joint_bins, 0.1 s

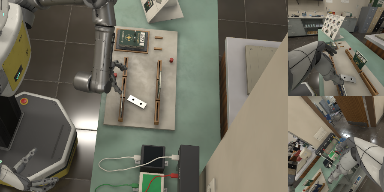R joints -8 59 65 125 -88 88 -92, 388 -430 373, 53 76 -37, 73 -64 -26, 104, tips 9 -10 133, 25 112 135, 7 113 135, -11 113 131. L joints 123 22 -115 103 -84 92 24, 538 63 180, 59 10 -80, 16 -99 -1, 95, tips 10 5 133, 26 -107 136, 7 -107 135, -11 -44 71. Torso joints 704. Base. Camera 719 -833 1799, -4 46 -89, 97 22 7

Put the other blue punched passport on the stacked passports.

128 128 128 128 128 128 128 255 128 128 128 128 128 128 128 128 128 128 128 128 128 115 127 123 126 131 142 235 128 128 128 128 128 128 128 128 128 128 128 128 128 128 128 128
